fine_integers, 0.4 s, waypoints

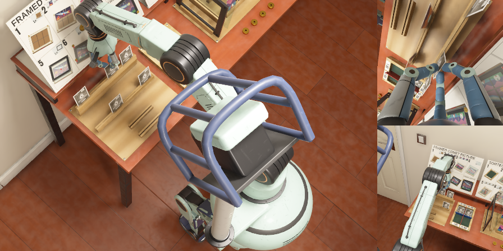R 545 138 119, -24 -4 -97, 96 16 -24, 9, tips 0 -12 146, 11 6 147, -11 7 146. Base. Camera -124 543 1675, 20 -29 -94, -63 -77 10
54519,13821,11929,-19164,-22708,2698,921,0,-1210,14644,1106,646,14656,-1102,671,14641,0,0,0

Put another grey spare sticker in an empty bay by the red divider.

54422,13755,11646,-19166,-22712,2689,10,0,-843,14577,816,419,14594,-803,437,14574,-8,16,-1
